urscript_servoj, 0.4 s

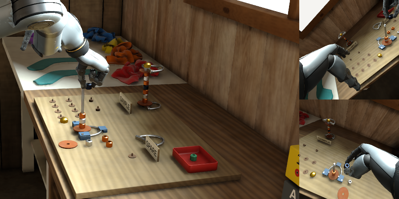R joints 110 64 -106 130 61 -50 114, 524 2 194, -5 34 -94, 99 -7 -8, 5, tips 16 30 123, 25 59 125, 6 45 63, -14 42 56. L joints 14 39 16 144 52 -115 23, 441 301 240, -1 0 -100, -99 16 1, 96, tips 17 13 122, 29 -106 123, 6 -107 125, -18 -107 121. Torso joints 670. Base. Camera 116 -1359 630, 39 87 -32, 92 -39 7
servoj([1.9139, 1.1247, -1.8491, 2.2773, 1.0622, -0.8682, 1.9978]) # right
rq_move(240) # right
set_thumb([0.016, 0.030, 0.123]) # right
set_index([0.025, 0.059, 0.125]) # right
set_middle([0.006, 0.045, 0.063]) # right
set_ring([-0.014, 0.042, 0.056]) # right
servoj([0.2475, 0.6839, 0.2810, 2.5069, 0.9038, -2.0112, 0.4005]) # left
rq_move(0) # left
set_thumb([0.017, 0.013, 0.122]) # left
set_index([0.029, -0.106, 0.123]) # left
set_middle([0.006, -0.107, 0.125]) # left
set_ring([-0.018, -0.107, 0.121]) # left
set_torso([0.670])
set_base([0.000, 0.000, 0.0000])

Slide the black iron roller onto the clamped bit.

servoj([1.9314, 1.0523, -1.8137, 2.2503, 1.0936, -0.9016, 2.0332]) # right
rq_move(255) # right
set_thumb([0.018, 0.041, 0.120]) # right
set_index([0.024, 0.049, 0.121]) # right
set_ring([-0.013, 0.042, 0.056]) # right
servoj([0.2474, 0.6836, 0.2812, 2.5083, 0.9040, -2.0116, 0.4014]) # left
set_base([0.000, 0.000, -0.0001])
